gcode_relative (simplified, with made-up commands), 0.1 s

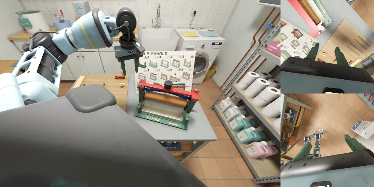R 307 -344 328, -1 0 -100, 0 -100 0, 110. L 406 400 280, 0 -1 -100, -93 38 0, 52. Base. Head 45 46. Camera 126 57 574, 50 49 -72, 70 -71 0

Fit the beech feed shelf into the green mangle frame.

T2 G91 G1 X-9.2 Y16.0 Z-3.3 A-0.1 B0.1 C6.6 S52.4
